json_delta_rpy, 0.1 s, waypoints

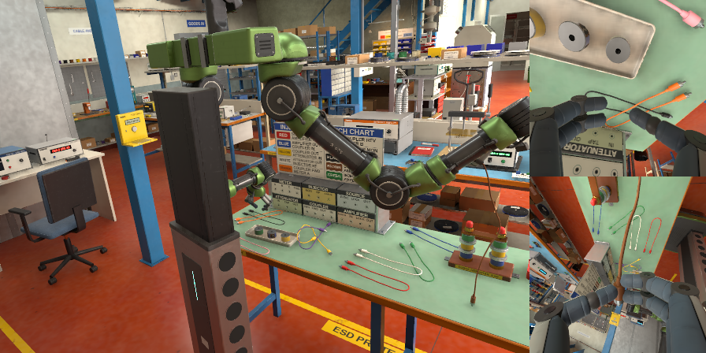R 488 -561 488, 21 60 -78, -92 -16 -37, 3, tips 0 -9 127, 12 11 130, -12 12 132. L 372 318 111, 25 12 -96, -43 90 1, 26, tips 0 22 129, 12 -21 131, -12 -21 131. Base. Camera -623 -970 838, 59 74 -33, 76 -65 -9

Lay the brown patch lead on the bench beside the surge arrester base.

{"right": {"position": {"x": 4.8, "y": 4.7, "z": -96.4}, "rotation": {"roll": -4.6, "pitch": 6.9, "yaw": -11.4}, "grip": 0.00, "thumb": {"thumb_x": 0.0, "thumb_y": 13.2, "thumb_z": -8.3}, "index": {"index_x": 0.0, "index_y": -11.2, "index_z": -6.4}, "middle": {"middle_x": 0.0, "middle_y": -14.9, "middle_z": -9.1}}, "left": {"position": {"x": 0.1, "y": 0.9, "z": -0.3}, "rotation": {"roll": -0.1, "pitch": 0.0, "yaw": 0.0}, "thumb": {"thumb_x": 0.0, "thumb_y": -0.6, "thumb_z": 0.1}, "index": {"index_x": 0.0, "index_y": -0.1, "index_z": 0.1}, "middle": {"middle_x": 0.0, "middle_y": -0.1, "middle_z": 0.1}}, "base": {"forward": 0.4, "left": 0.0, "turn_left": 0.0}}
